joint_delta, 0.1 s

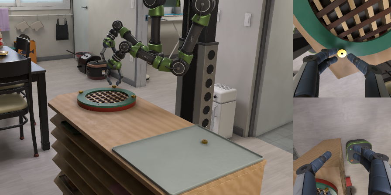R joints 66 -8 135 37 -103 132, 266 -482 980, 1 0 -100, -100 4 -1, 54, tips 0 -36 146, 12 35 146, -12 35 147. L joints -51 11 100 -11 -73 -164, 417 -165 911, 0 0 -100, 82 -57 0, 24, tips 0 22 145, 12 -21 146, -12 -18 145. Torso joints 665. Base. Camera 1510 1631 1527, -57 -76 -32, -81 59 3

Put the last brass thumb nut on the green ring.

R500500500500500500501t500500500i500499500m500500500 L505489539449453571503t500500500i500499500m500498500 B500500500
